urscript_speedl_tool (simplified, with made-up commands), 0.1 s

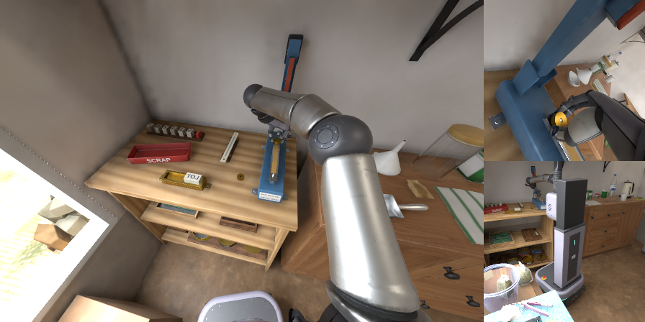R 135 388 488, 0 100 0, 100 0 4, 20, tips 13 23 104, 20 55 105, 5 56 105, -9 34 49. Base. Head -7 46. Camera 1283, 0 72 70, 100 0 0

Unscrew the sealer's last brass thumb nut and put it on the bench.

speedl(in_tool([0.000, 0.000, 0.000, -0.01, 0.00, -1.73]), a=5)
rq_move(239)
set_thumb([0.000, 0.017, 0.001])
set_index([0.000, 0.000, 0.000])
set_middle([0.000, 0.000, 0.000])
set_ring([0.000, 0.000, 0.000])
set_base([0.000, 0.000, 0.00])
set_head([0.00, 0.00])
